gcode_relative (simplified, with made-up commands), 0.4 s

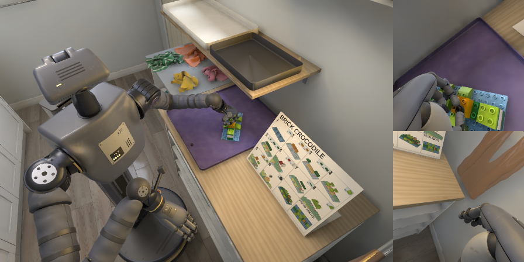R 420 -75 172, 0 0 -100, 99 15 0, 96, tips 15 -12 123, 21 106 124, 4 106 125, -13 107 122, -28 104 102. L 323 522 77, -3 -6 -100, -45 -89 6, 4, tips 18 -33 106, 19 -59 108, 7 -45 63, -10 -42 56, -22 -42 51. Base. Camera 676 -265 976, -40 54 -74, 85 53 -7

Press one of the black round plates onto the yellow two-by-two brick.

T2 G91 G1 X-0.8 Y1.7 Z-0.3 A0.0 B0.0 C0.0 S0.2
